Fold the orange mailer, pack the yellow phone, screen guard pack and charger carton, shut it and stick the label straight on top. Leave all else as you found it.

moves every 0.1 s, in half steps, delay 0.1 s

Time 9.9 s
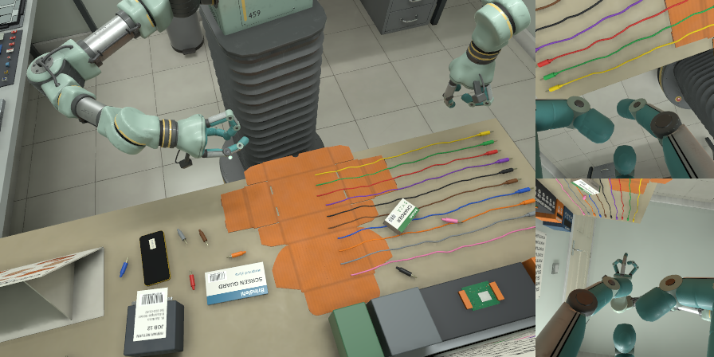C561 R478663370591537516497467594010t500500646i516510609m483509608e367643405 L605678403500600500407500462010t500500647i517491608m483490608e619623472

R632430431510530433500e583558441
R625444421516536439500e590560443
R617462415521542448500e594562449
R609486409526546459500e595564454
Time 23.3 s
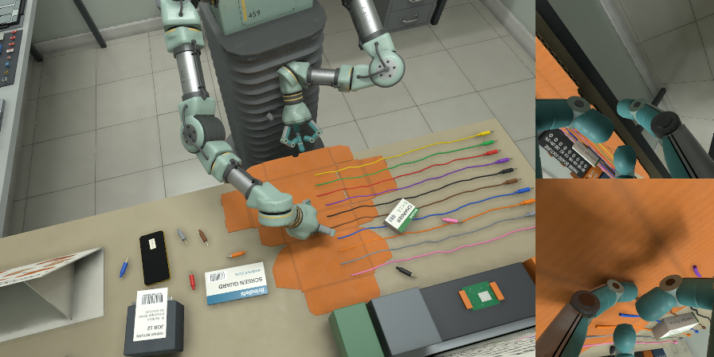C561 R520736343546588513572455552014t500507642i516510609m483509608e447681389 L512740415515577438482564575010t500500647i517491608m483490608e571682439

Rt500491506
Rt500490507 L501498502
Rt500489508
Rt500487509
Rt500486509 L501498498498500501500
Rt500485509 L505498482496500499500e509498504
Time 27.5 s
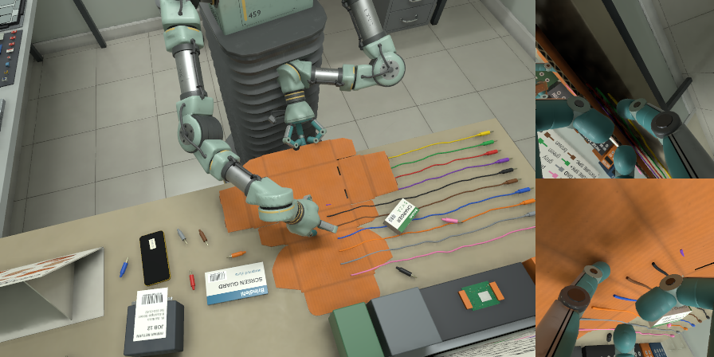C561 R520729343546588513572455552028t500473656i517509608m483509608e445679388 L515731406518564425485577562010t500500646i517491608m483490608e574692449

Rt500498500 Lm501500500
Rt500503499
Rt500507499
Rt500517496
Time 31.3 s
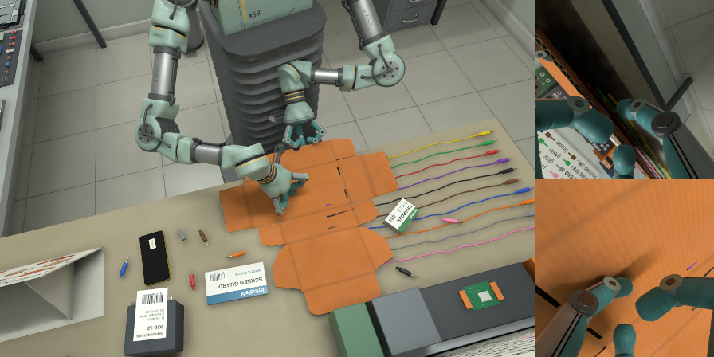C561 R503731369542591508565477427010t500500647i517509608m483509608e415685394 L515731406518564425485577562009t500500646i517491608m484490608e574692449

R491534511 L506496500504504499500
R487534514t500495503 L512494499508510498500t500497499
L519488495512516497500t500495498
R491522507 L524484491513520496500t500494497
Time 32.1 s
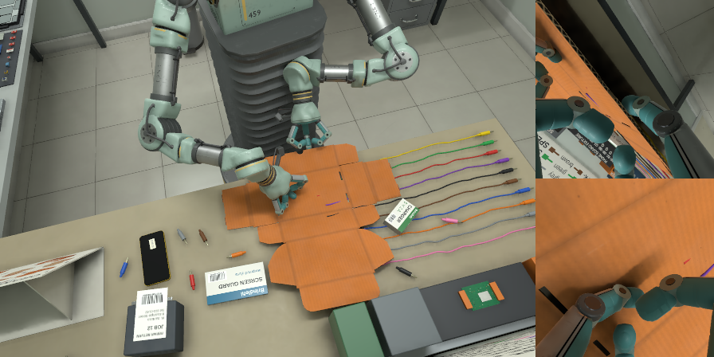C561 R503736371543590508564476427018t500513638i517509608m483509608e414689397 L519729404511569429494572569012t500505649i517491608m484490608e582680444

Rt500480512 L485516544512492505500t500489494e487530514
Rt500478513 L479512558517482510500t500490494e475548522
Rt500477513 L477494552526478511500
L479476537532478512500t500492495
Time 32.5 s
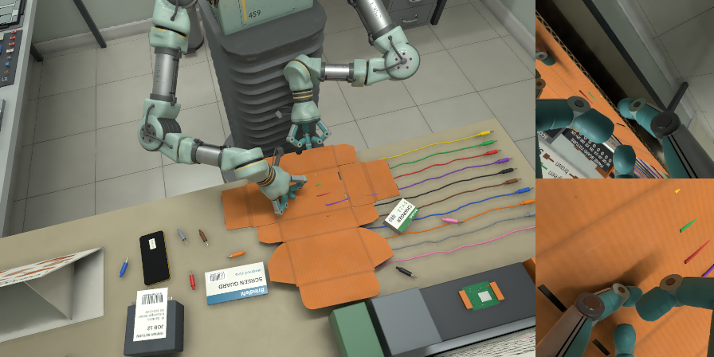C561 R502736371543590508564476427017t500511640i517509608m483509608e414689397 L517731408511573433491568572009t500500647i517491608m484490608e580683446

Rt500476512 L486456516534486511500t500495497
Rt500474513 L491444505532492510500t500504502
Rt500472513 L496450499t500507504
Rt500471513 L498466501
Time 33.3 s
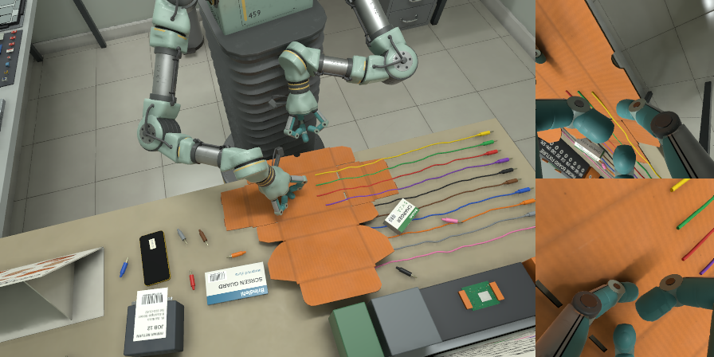C561 R502735370543590507563475427013t500506643i517509608m483509608e414689397 L515723413511586451480550584009t500500646i517491608m484490608e577681442

Rt500464514
Rt500463513 L499496498
Rt500463513 L499494488493504506500
Rt500463512 L499490473487508514500
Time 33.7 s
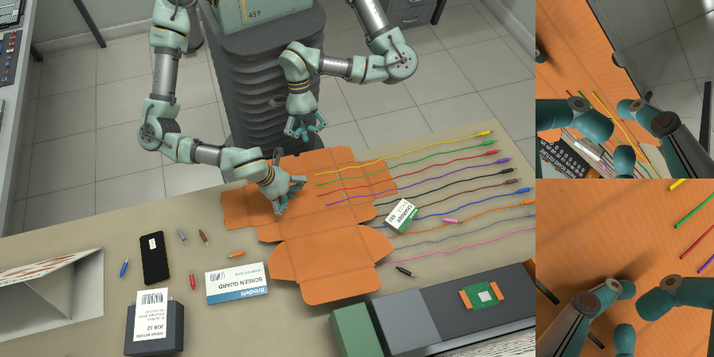C561 R502735370543590507563475427012t500503645i517509608m483509608e414688397 L515723413511586451480550584009t500500646i517491608m484490608e577681442

Rt500462512 L502490448481512522500
L507490421480514524500
L517500391e544484523
L523512375e528474503
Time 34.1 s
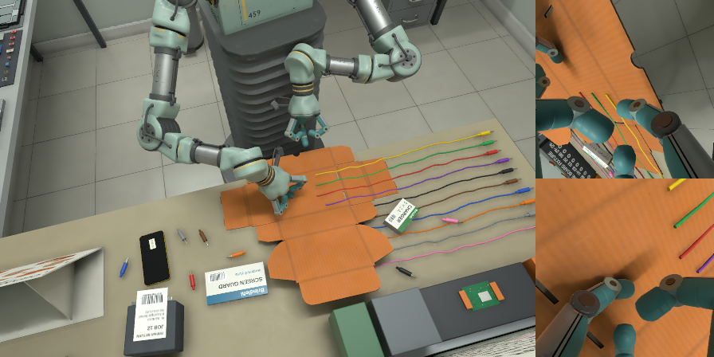C561 R502735370543590507563475427011t500502645i517509608m483509608e414688397 L515722407502584445479554581009t500500646i517491608m484490608e582683447

Rt500464512 L524526381493504504500e512478492
L522536400
L515546429
R493520510504500505500 L508550456
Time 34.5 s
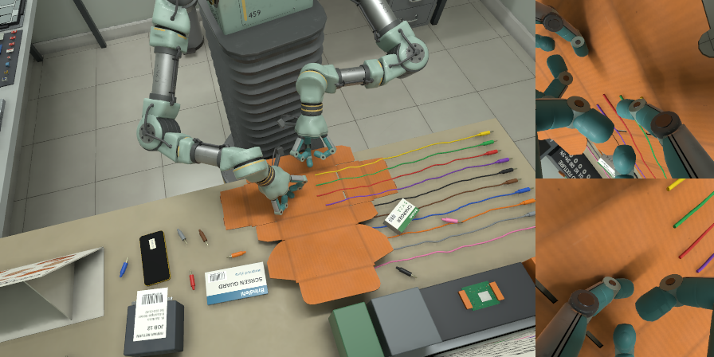C561 R502735370543590507563475427010t500501645i517509608m483509608e414688397 L518726387497581441479557580009t500500646i517491608m484490608e585680447

R497508505504504505500 L504552478
R501492502504506505500 L500548494
R501472502t500466511 L498540509
R496458501501500502500t500468509 L496532516
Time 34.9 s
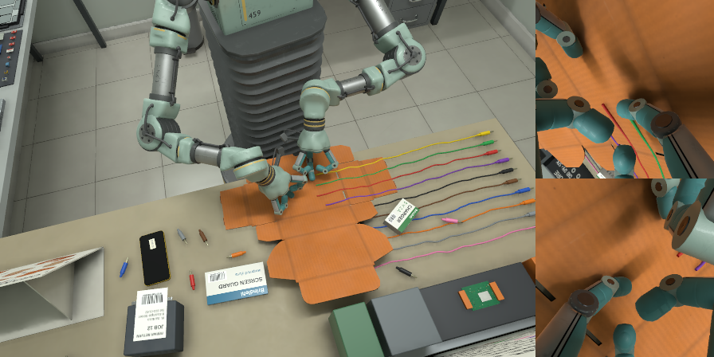C561 R502733369543590506562476425013t500494649i517509608m483509608e414687396 L519734383496581441479557579009t500500646i517491608m484490608e584683448

R484448494496490499500t500474506 L496520516
R473446485488480495500 Lt500505503
R461448472481468493500t500507499 Lt500507504
R452460464476462490500t500523495 L500508508
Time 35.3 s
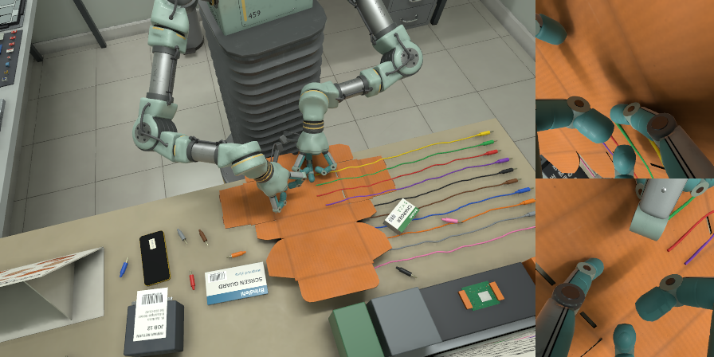C561 R501727368543590506564475427032t500466657i517509608m483509608e412684394 L518736384496580440479558579014t500492642i517491608m484490608e583685449

R446470457472458489500t500525494
R443476452471458487500t500520494 Lt500509505
R437482445469460486500t500514494 Lt500510506
R432484436468462484500t500509495e456502521 Lt500511506
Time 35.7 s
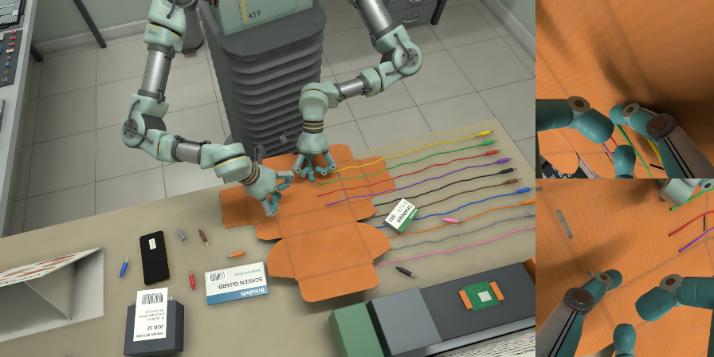C561 R493722362546589504575463445016t500491651i517509608m483509608e406681394 L518736384496580440479558579015t500492642i517491608m484490608e583685450

R424488424467464480500 Lt500512507
R419490413467466478500t500502499 Lt500517508
R417492399464470475500 Lt500518509
R425496388463476473500 Lt500520509
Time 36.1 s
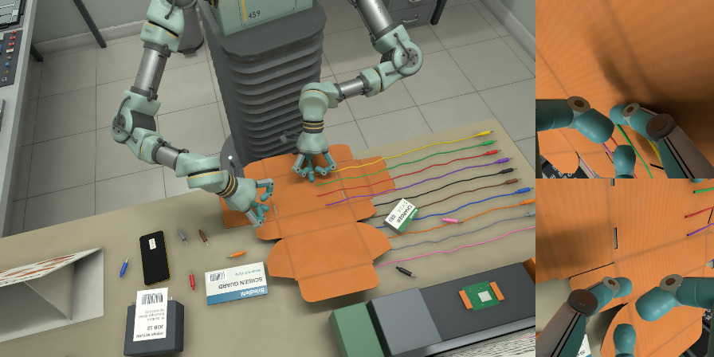C561 R483720352554584500580449467010t500500647i517509608m483509608e399681398 L518736384496580440479558579014t500492643i517491608m484490608e584685450

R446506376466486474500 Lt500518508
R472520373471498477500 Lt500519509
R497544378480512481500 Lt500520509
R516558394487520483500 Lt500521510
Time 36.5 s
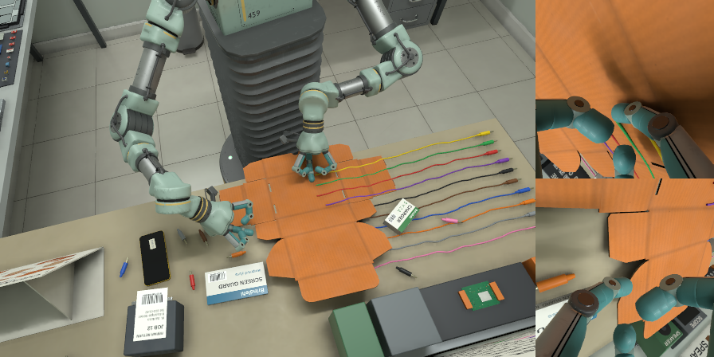C561 R473721331566574490573433486010t500500647i517509608m483509608e401683398 L518736384497580440479558579013t500494643i517491608m484490608e584685450

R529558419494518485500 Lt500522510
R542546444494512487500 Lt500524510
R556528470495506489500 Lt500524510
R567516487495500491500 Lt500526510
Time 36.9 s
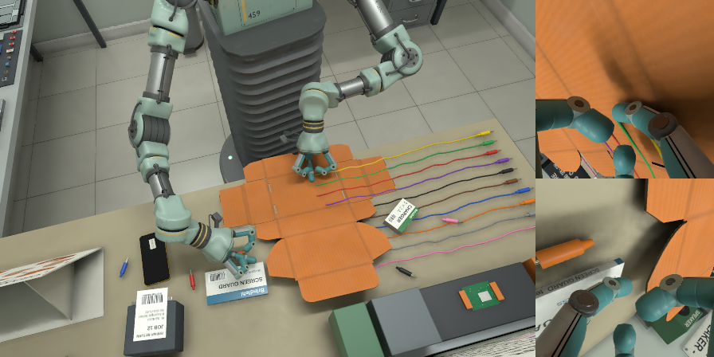C561 R477729318571568482566427483010t500500647i517509608m483509608e413686395 L518736384497580440479558578012t500495644i517491608m484490608e584685450

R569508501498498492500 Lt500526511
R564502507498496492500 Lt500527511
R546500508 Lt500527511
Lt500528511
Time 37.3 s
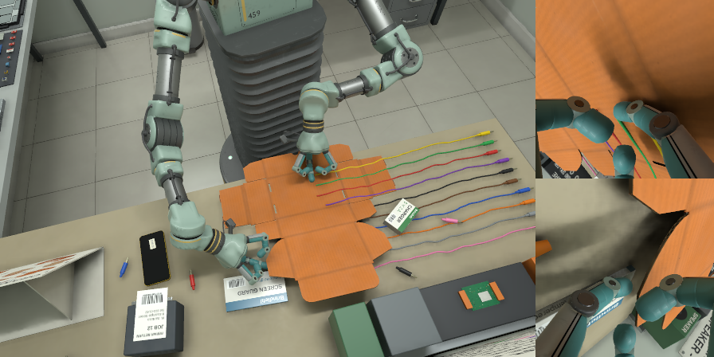C561 R485731317574565482563424484010t500500647i517509608m483509608e419687394 L518735384497580440479559578012t500496645i517491608m484490608e584685450

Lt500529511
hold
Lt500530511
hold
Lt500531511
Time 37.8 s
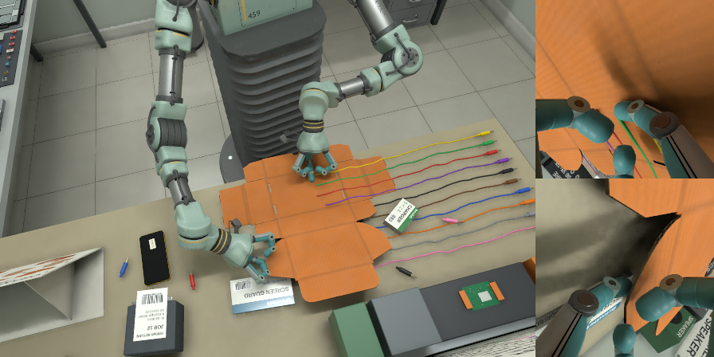C561 R489731317575564482562423485010t500500647i517509608m483509608e420687394 L518735384497579439479559578011t500497645i517491608m484490608e584685450

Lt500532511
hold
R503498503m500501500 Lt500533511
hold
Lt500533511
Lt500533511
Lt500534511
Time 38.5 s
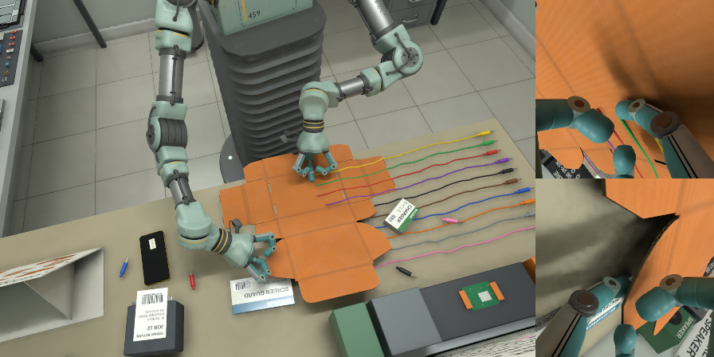C561 R489732317575564482562423485010t500500647i517509608m483510608e421687394 L518735384497579439479559578010t500499646i517491608m484490608e584685449

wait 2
R498490507499496496500m500500501 Lt500534511
R494482510497492488500 Lt500535511
R490470517496486478500
R486458525495482468500m500499500
R484442532495476462500 Lt500535511
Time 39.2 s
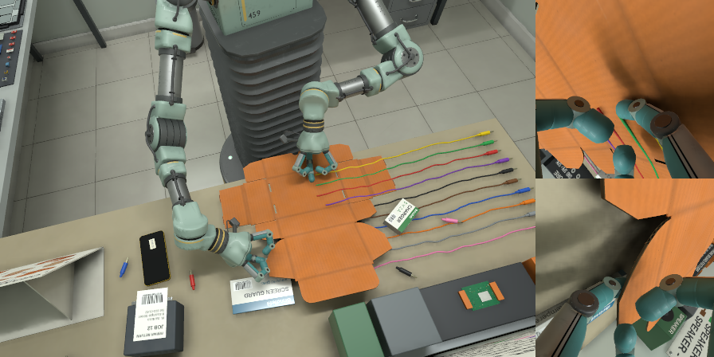C561 R488729319579559485558419489010t500500647i517509608m483510609e420688395 L518735384497579439479559578010t500499646i517491608m484490608e584684449

R482426538494474458500 Lt500536511
R480418547496470457500
R480416560497470459500
R479422572499468467500
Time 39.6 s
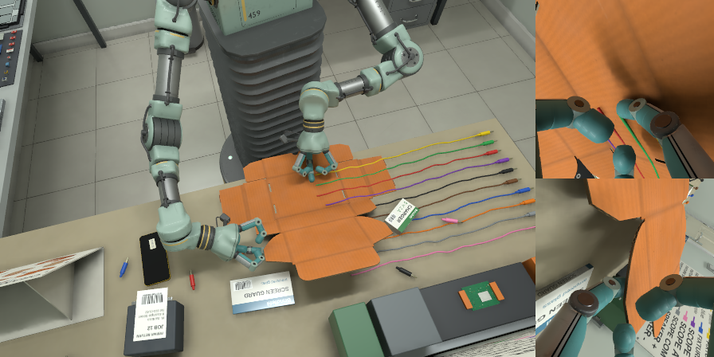C561 R486717326592539496539408498010t500499647i517509608m483509609e416689397 L518734384497579439479559578009t500500646i517491608m484490608e584684449

R480430585501468473500t500502499
R479442593501468483500
R478454600501468489500
R478468606501474496500t500503498
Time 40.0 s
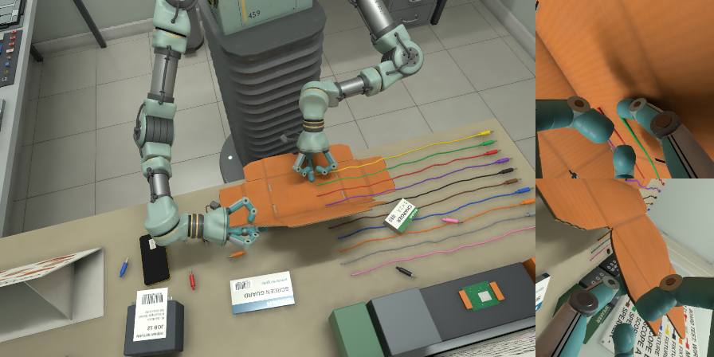C561 R483709337595529509528404503011t500499648i517509608m483509609e411690399 L518734384497579439479559578009t500500647i517491608m484490608e584684449

R477480610501480498500
R478496612
R478508612500494500500 Lt500534510
R477524608499496504500t500502499
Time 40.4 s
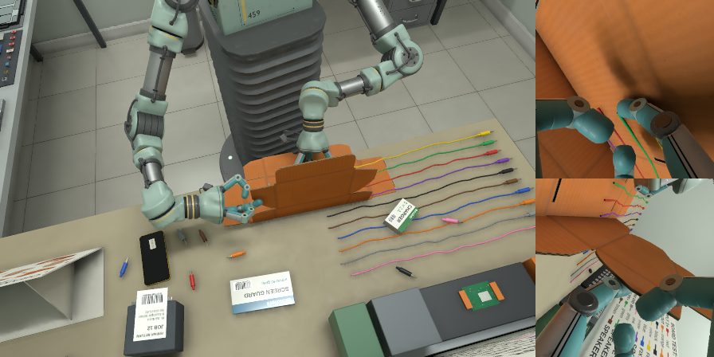C561 R480706353594527518527404506010t500500647i517509608m483509609e401693407 L518734384497579439479559578009t500500647i517491608m484490608e584684449

R480538605497498511500t500502499
R483544592495498520500
R487546579494498531500 Lt500533510
R490538559493500535500
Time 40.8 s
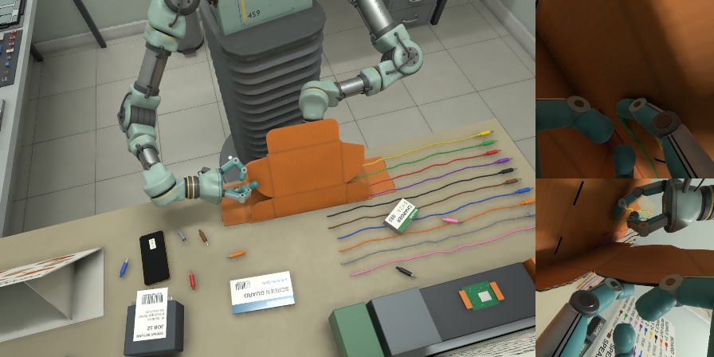C561 R476712368592533519533406507011t500502645i517509608m483509609e392698419 L518734384497579439479559578009t500500647i517491608m484490608e584684449

R496530543493500533500t500498501i499501500
R497520526495500526500
Rt500497502 Lt500532510
R501494496500500500500t500496502
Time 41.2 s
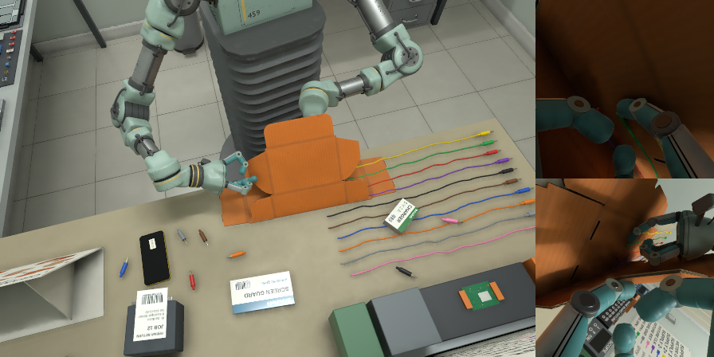C561 R475717374586548517547413510012t500503645i516510608m483509609e386696422 L518734384497579439479559578009t500500646i517491608m484490608e584684449

R506476476504500484500t500496503
R512456449506500469500t500495503
R519440420509500460500
R526442393508500462500 Lt500531510
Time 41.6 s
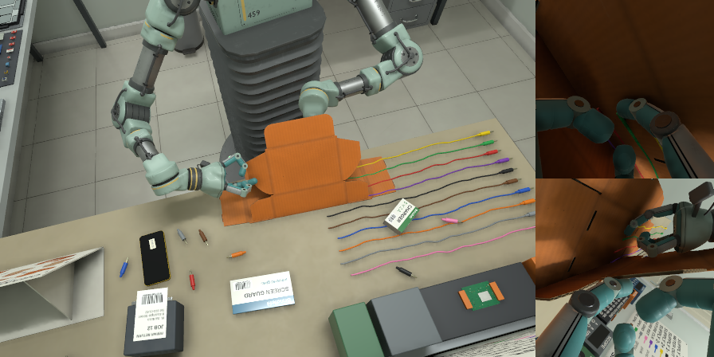C561 R476713370589542518541409509009t500500647i516510608m483509609e387696420 L518734384497579439479559578009t500500646i517491608m484490608e584684449

R530452371504502472500
R534472357502508485500t500501499
R535492353500514494500
R529514359500524500500t500502499 Lt500530510
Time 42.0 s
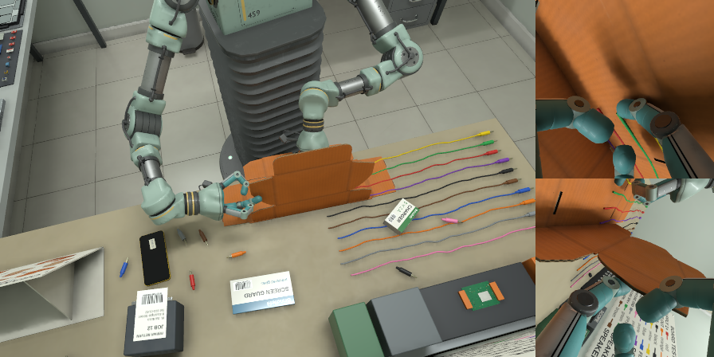C561 R480707348595527517527404505010t500499647i516510608m483509609e403692405 L518734384497579439479559578009t500500646i517491608m484490608e584684449

R515534371499530504500
R482536401500528506500t500501500
R442526435500520506500
R430514466499512504500
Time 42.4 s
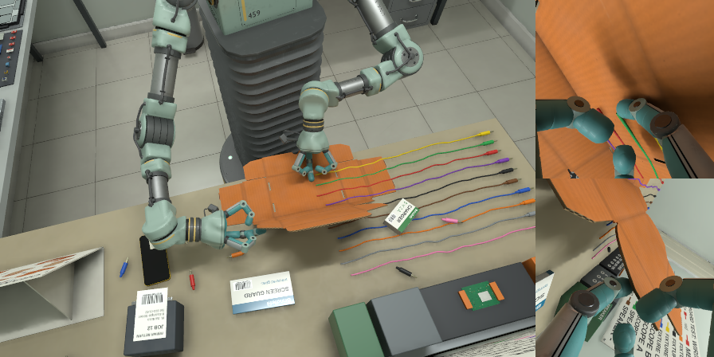C561 R481711332596528506528404502010t500500647i516510608m483509609e411689398 L518734384496579439479559578009t500500646i517491608m484490608e584684449

R446504486 Lt500529509
hold
hold
Lt500529510
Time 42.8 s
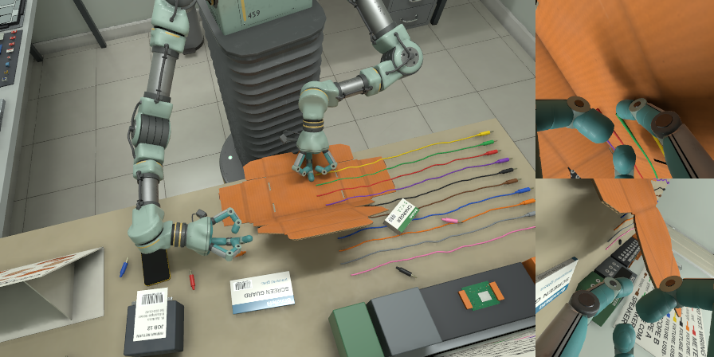C561 R473712329596529503529404501010t500500647i516510608m483509609e409687397 L518735384497579439479559578010t500499645i517491608m484490608e584684449

hold
R499496504
R487496520500502508500 L498510509
R471496546499506517500 L498498507504502501500
R456496573499510527500 L498482507504504501500e507478488
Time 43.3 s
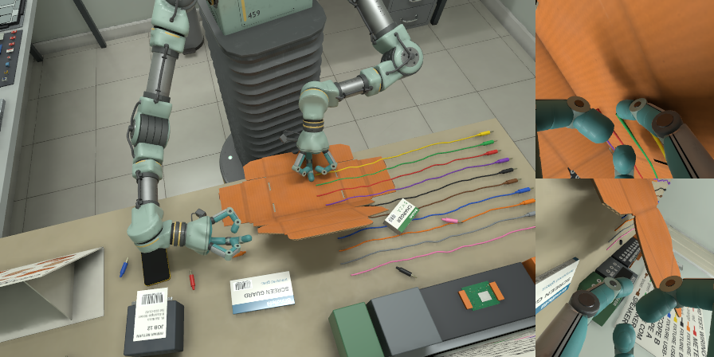C561 R472712330595531502531405501010t500500647i516510608m483509609e408687398 L518735384497580440479559578009t500500646i517491608m484490608e584684449

R451496599500514535500 L498464507505506503500t500527510
R452496616501516541500e370502593 L501452504505506503500t500526508
R459498628502520545500 L509454495510514507500t500516505
R469500632503522547500 L517460485516524512500t500510503
